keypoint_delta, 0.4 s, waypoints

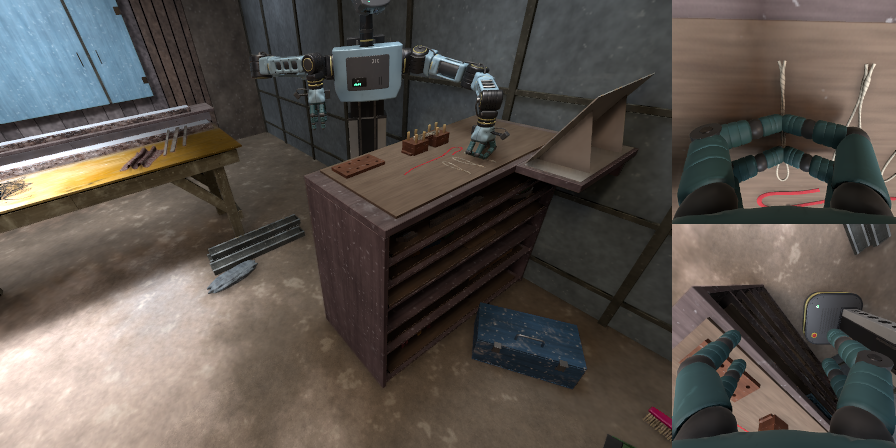R -99 375 1288, 0 100 0, 4 0 100, 89, tips 18 -53 131, 19 53 131, -19 53 131, -19 -53 131. L 515 518 1119, 0 100 0, -83 0 -56, 0, tips 19 3 110, 19 -6 110, -19 -5 110, -19 4 110. Base. Camera 1403, -5 57 82, 100 8 0

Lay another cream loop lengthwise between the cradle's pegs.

R500500500500500495501500504t500500500i500500500m500500500r500500500 L498469501499500501499500501t500485485i500521478m500521478r500480478 B500500500
